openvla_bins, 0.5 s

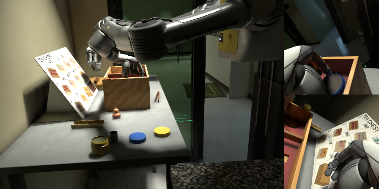R -241 -141 1235, 3 98 21, -33 21 -92, 19, tips 16 33 134, 26 68 136, 7 68 135, -11 43 71. L -27 -58 1043, 27 93 25, -72 37 -58, 37, tips 12 -13 134, 16 -84 135, 7 -48 68, -11 -46 60. Base. Camera 372, -5 -95 -30

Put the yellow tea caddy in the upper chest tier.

128 128 128 128 128 128 48 128 128 128 128 128 128 128 128 128 128 128 128 125 91 112 128 122 128 98 128 127 128 128 126 128 128 129 135 128 129 135 128 128 128
